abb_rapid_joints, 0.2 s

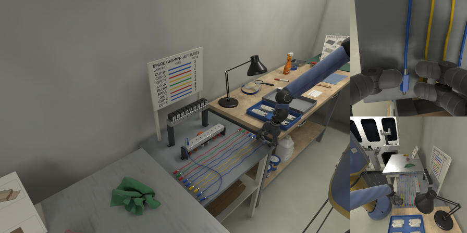R joints 76 64 -120 117 -44 -34 137, 568 -425 14, 23 -3 -97, 97 -9 24, 14, tips 0 -19 159, 15 17 160, -15 18 160. Torso joints 938. Base. Camera 175 684 941, 63 -55 -54, -69 -72 -7
MoveAbsJ [76.2,64.1,-119.5,116.5,-44.4,-34.4,137.4], vmax, fine, tool0;
g_MoveTo 14.3;
Set_thumb [0.0,-19.3,159.0];
Set_index [15.2,17.4,160.0];
Set_middle [-15.2,17.7,160.1];
Set_torso [938.0];
Set_base [0.0,0.0,0.0];

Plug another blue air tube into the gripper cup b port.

MoveAbsJ [75.5,63.9,-119.5,115.9,-43.8,-34.0,136.6], vmax, fine, tool0;
g_MoveTo 14.5;
Set_thumb [0.0,-19.8,159.2];
Set_index [15.2,17.8,159.5];
Set_middle [-15.2,16.9,160.2];
Set_base [0.1,0.0,0.0];
